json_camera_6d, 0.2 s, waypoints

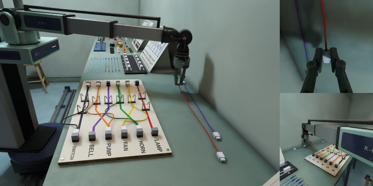R 204 -59 949, -3 90 43, -100 -1 -4, 16. Camera 415, 4 -90 -44
{"arm": {"position": [0.204, -0.059, 0.949], "rotation": [0.034, 0.435, -0.900, -0.999, -0.013, -0.044], "gripper": 0.016}}

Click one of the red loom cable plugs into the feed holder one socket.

{"arm": {"position": [0.137, -0.071, 0.940], "rotation": [0.078, 0.428, -0.901, -0.996, 0.004, -0.085], "gripper": 0.000}}
